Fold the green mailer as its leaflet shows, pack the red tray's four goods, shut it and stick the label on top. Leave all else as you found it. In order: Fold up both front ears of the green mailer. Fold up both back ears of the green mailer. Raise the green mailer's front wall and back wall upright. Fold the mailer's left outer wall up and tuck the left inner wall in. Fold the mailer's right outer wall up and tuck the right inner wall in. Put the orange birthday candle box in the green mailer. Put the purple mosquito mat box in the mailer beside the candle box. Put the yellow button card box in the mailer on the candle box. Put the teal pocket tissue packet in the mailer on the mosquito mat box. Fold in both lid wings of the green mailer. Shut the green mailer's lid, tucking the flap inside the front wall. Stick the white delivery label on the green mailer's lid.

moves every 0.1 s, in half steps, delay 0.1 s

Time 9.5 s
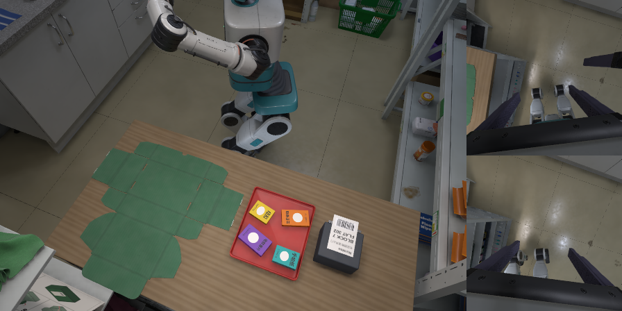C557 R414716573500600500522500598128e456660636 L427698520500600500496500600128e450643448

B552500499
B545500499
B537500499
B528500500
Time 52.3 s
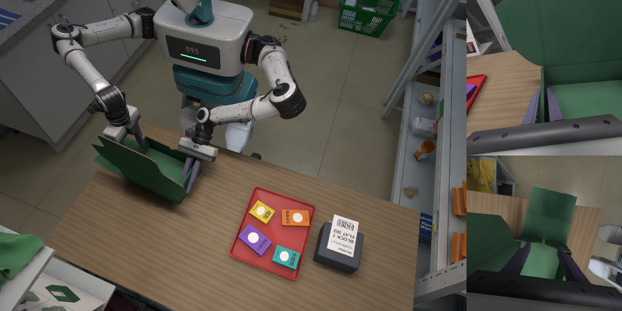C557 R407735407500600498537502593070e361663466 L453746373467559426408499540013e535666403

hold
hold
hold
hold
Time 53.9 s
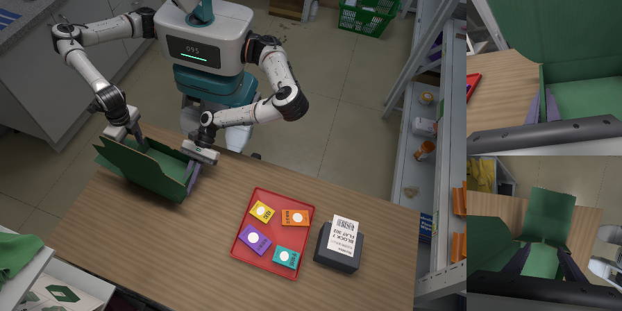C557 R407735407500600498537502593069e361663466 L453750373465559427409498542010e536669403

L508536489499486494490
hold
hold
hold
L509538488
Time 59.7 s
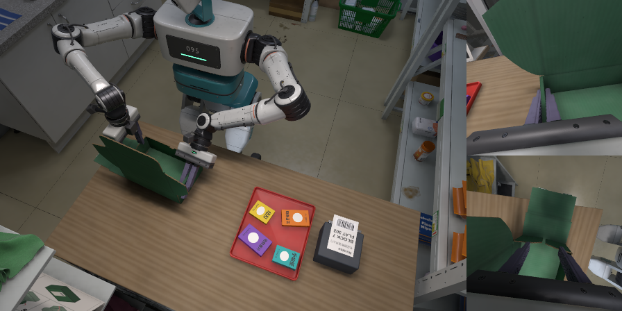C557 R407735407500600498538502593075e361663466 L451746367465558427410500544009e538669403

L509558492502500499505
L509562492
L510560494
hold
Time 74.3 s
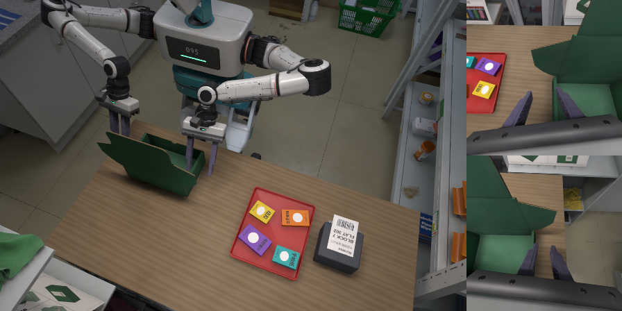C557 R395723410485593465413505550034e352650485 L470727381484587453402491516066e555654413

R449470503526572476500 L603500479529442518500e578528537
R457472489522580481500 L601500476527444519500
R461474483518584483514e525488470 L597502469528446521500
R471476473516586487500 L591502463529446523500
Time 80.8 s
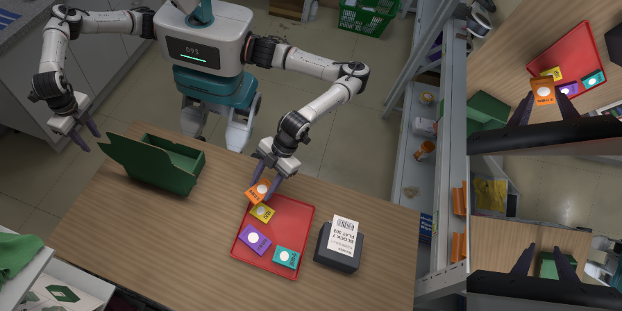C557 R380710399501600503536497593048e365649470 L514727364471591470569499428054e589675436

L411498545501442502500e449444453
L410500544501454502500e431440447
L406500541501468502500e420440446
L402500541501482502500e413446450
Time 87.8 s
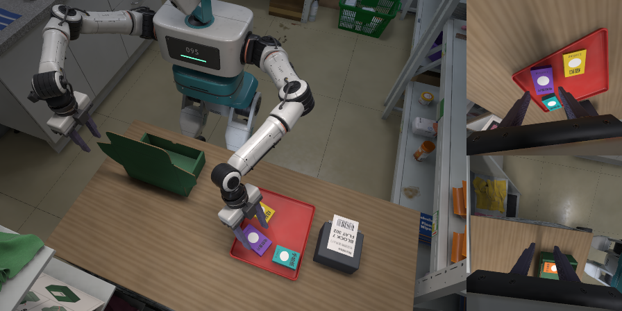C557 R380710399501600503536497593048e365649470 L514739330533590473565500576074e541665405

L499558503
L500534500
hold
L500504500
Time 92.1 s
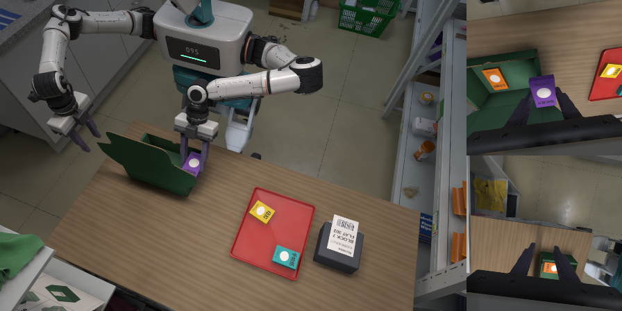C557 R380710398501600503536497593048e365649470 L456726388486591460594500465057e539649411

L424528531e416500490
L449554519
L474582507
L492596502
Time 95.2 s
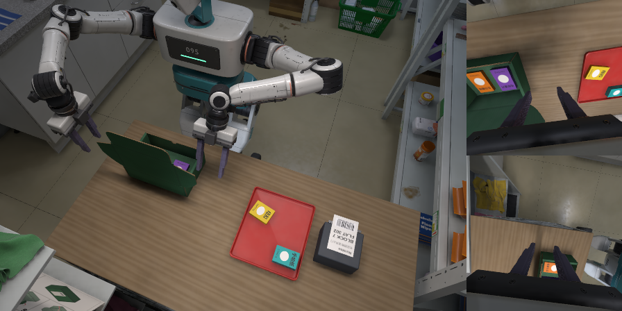C557 R380710398501600503536497593048e365649470 L482727378484591461593501464067e568658419

L587500463502478499500e551526529
L578500463503458498500e521510513
L568500462508440498500e495494498
L560506460508426498500e476486486
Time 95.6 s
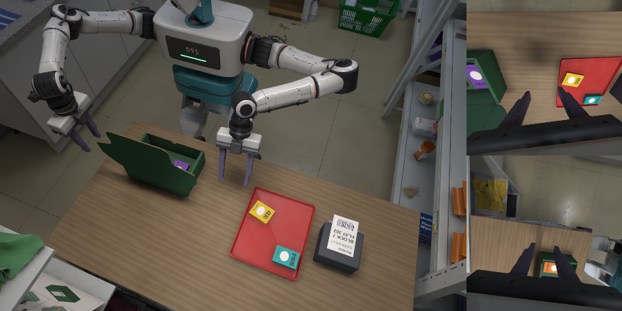C557 R380710399501600503536497593048e365649470 L500727371494592461599501487072e574661423

L555510460505418497500e464486477
L555520460500416496500e458488473
L553530456495414496500e454492471
L553536455493414495500e449502467
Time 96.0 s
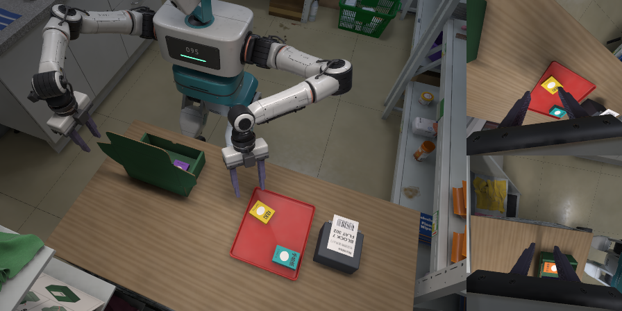C557 R380710399501600503536497593048e365649470 L513730362518593467588500547072e565659417

L549538457492422493500e447506468
L531534473493452495500
L510524490
L502512499498498501500
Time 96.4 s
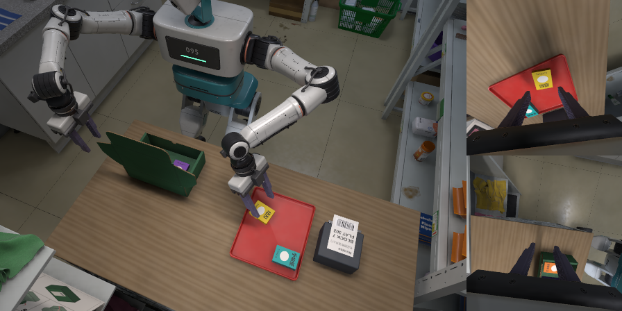C557 R380711398501600503536497593048e365649470 L521737355534591476559499581072e558660412

hold
hold
hold
L497532502500502500500e502526492
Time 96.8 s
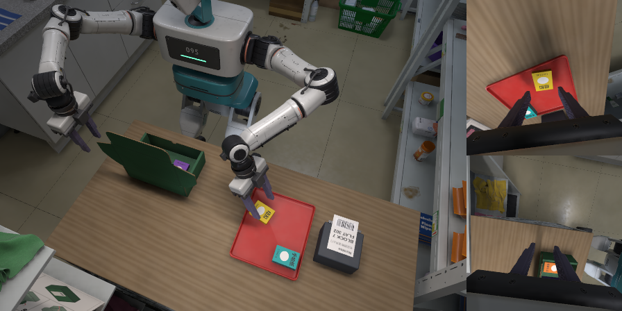C557 R380710399501600503536497593048e365649470 L521739355534591475558500582072e558661412

L495564503e499540487
L498560501
L498534501
L498514501
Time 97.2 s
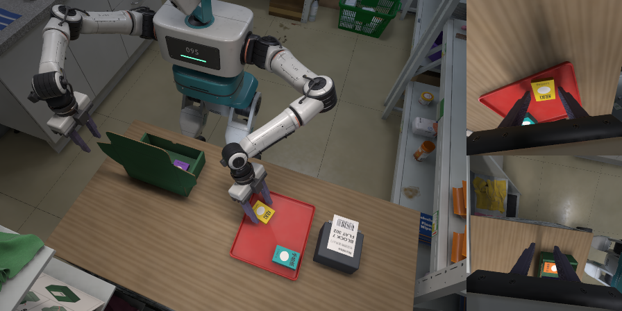C557 R380711398501600503536497593048e365649470 L521749355534591475558500581072e558666410

hold
hold
L500498500500500500497
hold
L500500500
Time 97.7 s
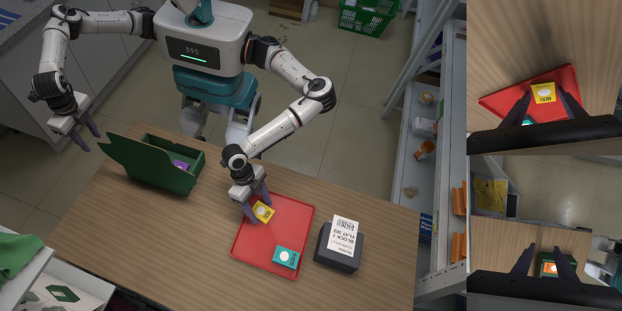C557 R380710399501600503536497593048e365649470 L520750355534591475558500581072e558667410

hold
L500500500500500500497
hold
L500500500500500500497
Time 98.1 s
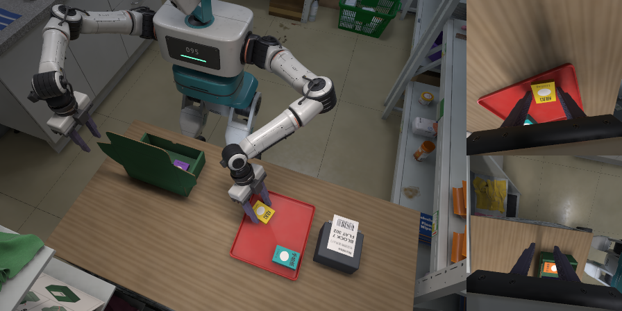C557 R380710399501600503536497593048e365649470 L520750355534591475558500581066e558667410

hold
L500500500500500500497
hold
L500500500500500500497
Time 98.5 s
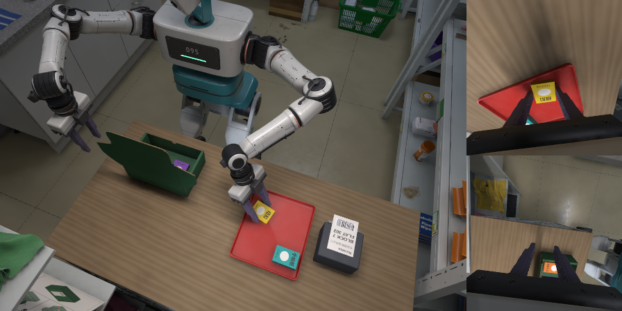C557 R380710399501600503536497593048e365649470 L520750355534591475558500581060e558667410

hold
L500500500500500500497
hold
L500500500500500500497
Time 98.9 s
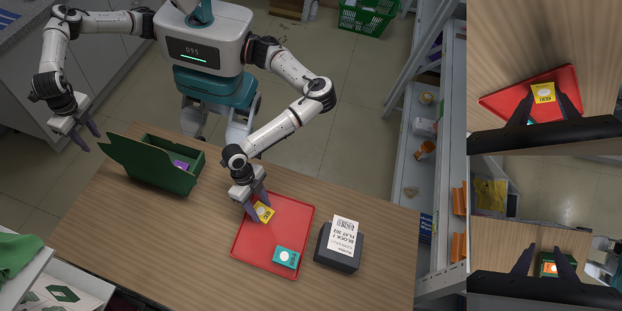C557 R380710399501600503536497593048e365649470 L520750355534591475558500581055e558667410

hold
hold
L500454500
L500410500500502500500
L496402505500510500500
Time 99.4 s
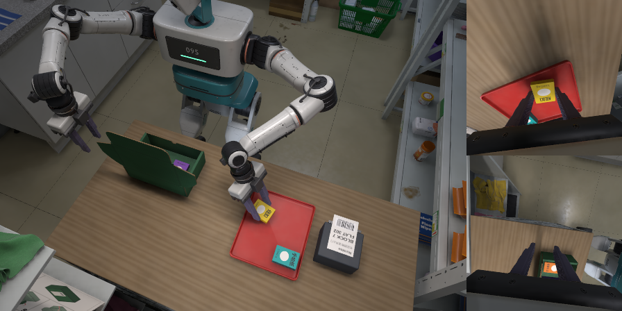C557 R380711398501600503536497593048e365649470 L520744355534591475558500581055e558666411

L489422509500520500500
L480448513500534500500
L471470521502548499500
L465486527500558500500e530494520
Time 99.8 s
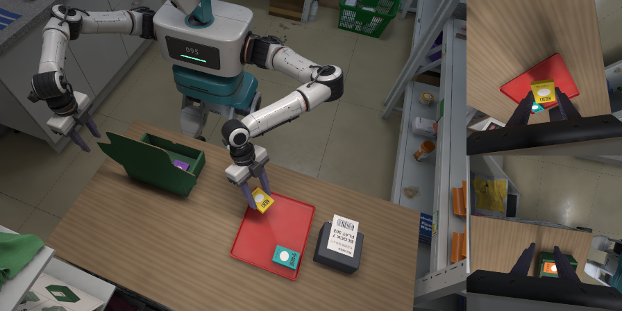C557 R380710399501600503536497593048e365649470 L517729357528591469574500568055e562660415

L463494528500562500500
L461498529500564500500
L459498530500564500500
L459496532501564502500
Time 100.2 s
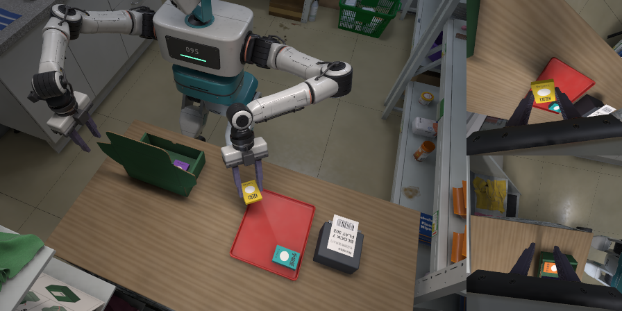C557 R380710399501600503536497593048e365649470 L509727363511590459596500526055e569661419

L459496534503564501500
L455498534502560499500
L448498534500552500500e506498506
L435498536500540500500e484486493
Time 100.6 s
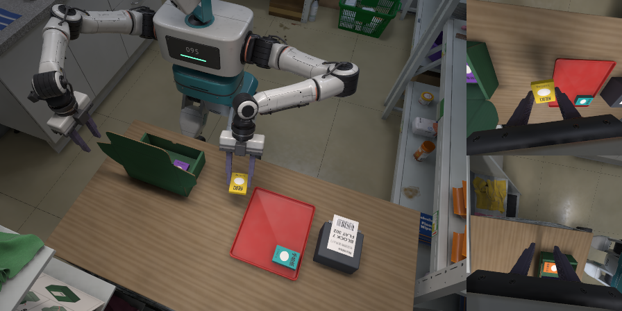C557 R380711398501600503536497593048e365649470 L497726372490591459597500476055e575664423

L421498539500526500500e462476478
L410500539501512502500e437470464
L401500540501504502500e416464460
L399500541e403464462
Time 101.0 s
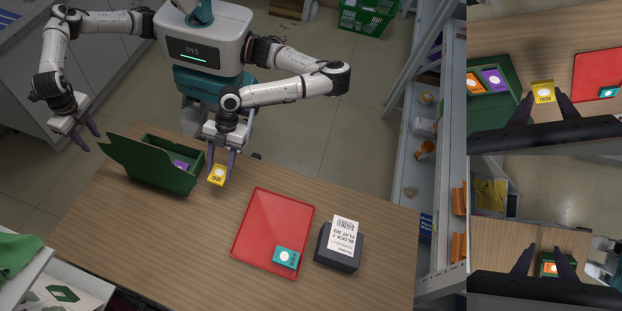C557 R380710398501600503536497593048e365649470 L478726380485591460593500464055e562657416

L399500541e397468468
L399500541e396474473
L399500541e393478482
L396500540e391482490
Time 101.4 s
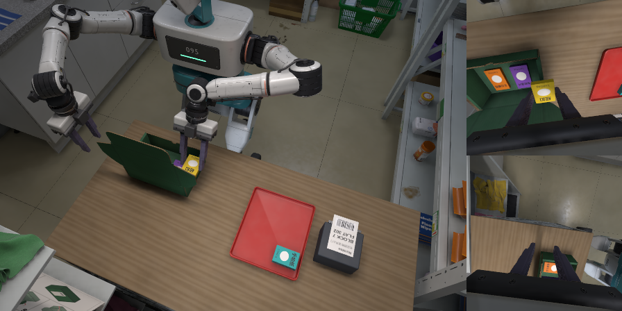C557 R380710399501600503536497593048e365649470 L458726388485591460593500464055e545652411

L396500540
L399498541
L402502539
L411514534
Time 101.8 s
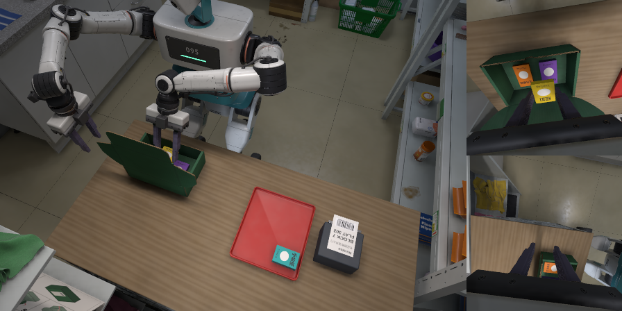C557 R380710399501600503536497593048e365649470 L436726396485591460593500464055e521649409

L429532528
L459562516
L484588504e468536493
L499582498e482532492
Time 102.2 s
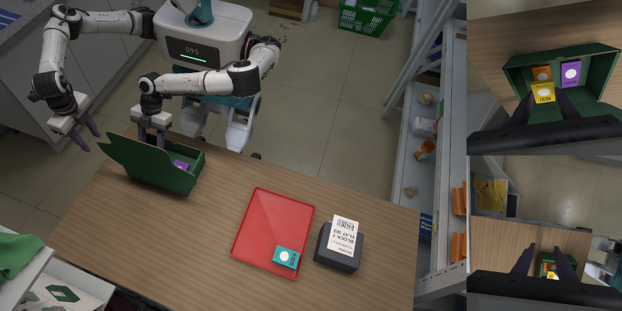C557 R380710399501600503536497593048e365649470 L423739401485591461593500464055e502655410

L502556499
L501526502
L500508500
hold
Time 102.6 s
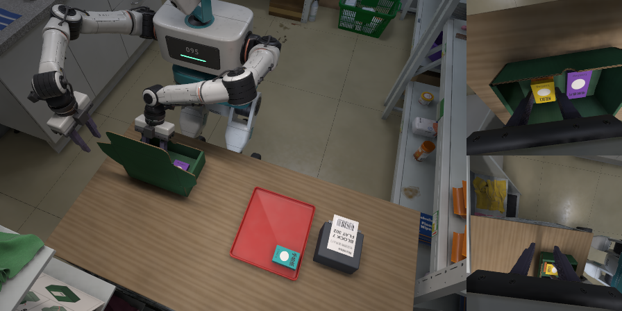C557 R380710399501600503536497593048e365649470 L423747401484591460593500464055e501658409

hold
L500498500500500500510
hold
hold
hold
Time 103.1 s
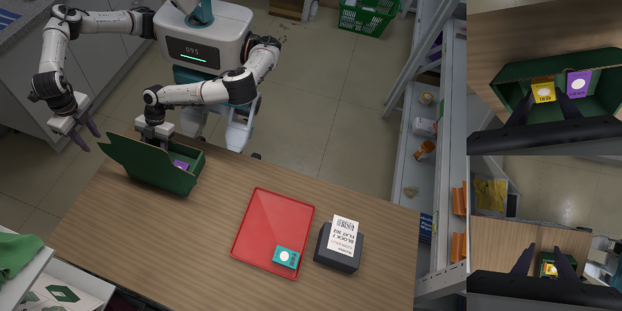C557 R380710399501600503536497593048e365649470 L423747401484591460593500464065e501658409

L500494500
L503454501
L504414500
L516408496
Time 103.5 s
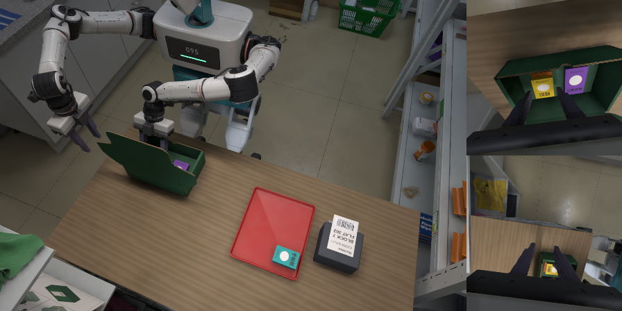C557 R380711398501600503536497593048e365649470 L423740401484590460593501464065e502656409

L533426489
L562458475
L588486465e593490489
L601500459e604498493
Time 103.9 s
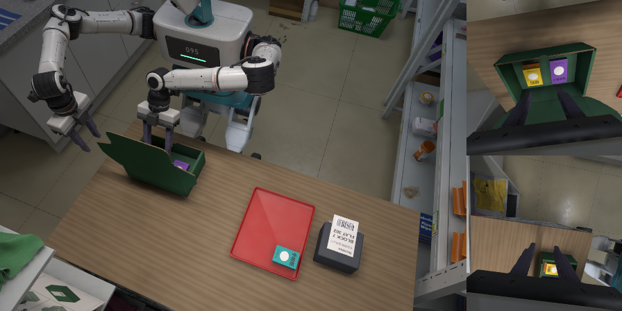C557 R380710399501600503536497593048e365649470 L436727396484590460593501464065e519649409

L603502459e606506498
L601500459
L602500461
L602500461
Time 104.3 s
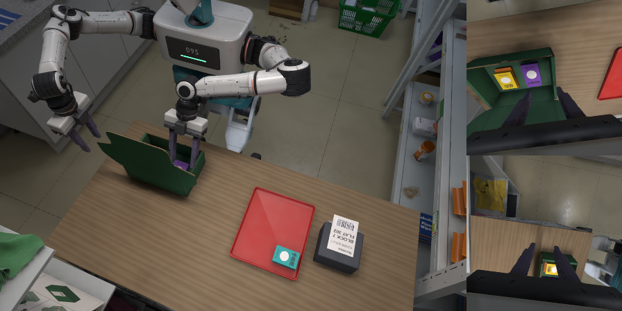C557 R380710399501600503536497593048e365649470 L459727388484590460593501464065e543652410

L601502459
L601500459e596524533
L601500459
L599500456501494497500
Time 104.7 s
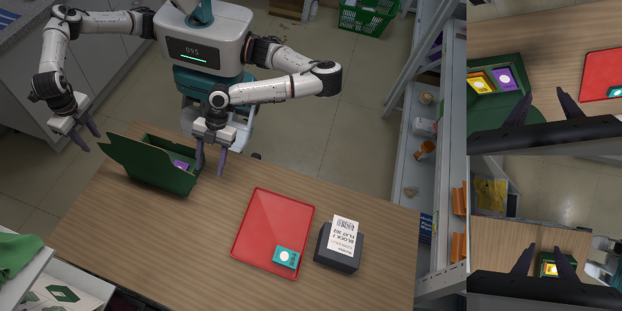C557 R380710398501600503536497593048e365649470 L478727380484590460593501464065e561657415

L596502451503486498503
L588500440504472500500
L582500429506456499500e511504508
L575502421508440498500e482488489
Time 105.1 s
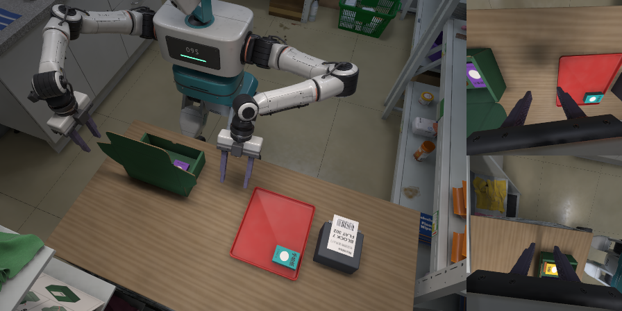C557 R380710399501600503536497593048e365649470 L501727366492592462599502483068e575664423

L569500415510430497500
L566506413508426498500
L564508409503426498500
L562514410500428496500
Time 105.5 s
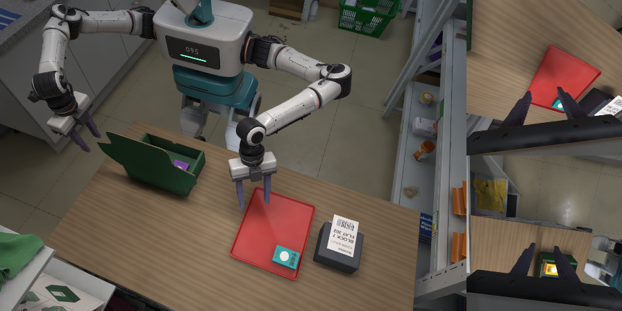C557 R380710399501600503536497593048e365649470 L516728348512594469593500536068e566662416

L559518412497430495500
L555522414494434494500
L553524418492438493500
L541520434492450493500
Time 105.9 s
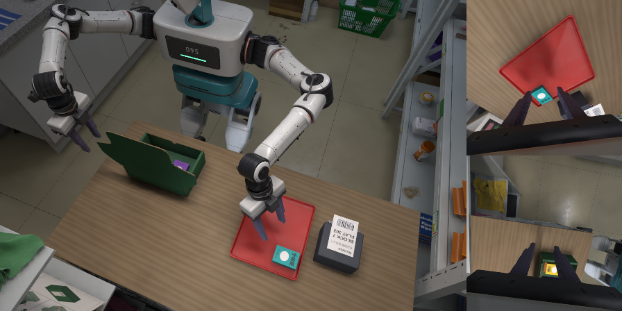C557 R380710399501600503536497593048e365649470 L529732329529593478564499577068e551665407

L528514452494464494500
L522510462495472496500
L521512463494474497500
L519512464495474496500
